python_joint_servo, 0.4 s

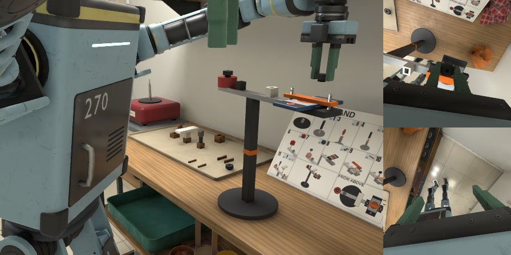R joints 122 44 -74 104 -64 115 -111, 373 -216 495, 0 0 -100, 0 -100 0, 110. L joints 119 23 -95 64 105 -101 91, 554 175 406, -2 0 -100, 75 -66 -2, 28. Torso joints 509. Base. Camera 432 -654 498, -22 94 -27, 97 23 0
right.servo_j([2.134, 0.760, -1.289, 1.818, -1.121, 2.013, -1.941])
right.gripper.move(0.110)
left.servo_j([2.069, 0.396, -1.652, 1.113, 1.836, -1.765, 1.581])
left.gripper.move(0.028)
torso.move(0.509)
base.move(0.000, 0.000, 0.000)

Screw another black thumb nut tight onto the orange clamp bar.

right.servo_j([2.131, 0.759, -1.290, 1.817, -1.123, 2.011, -1.942])
left.servo_j([2.040, 0.161, -1.634, 0.879, 1.824, -1.770, 1.502])
left.gripper.move(0.001)
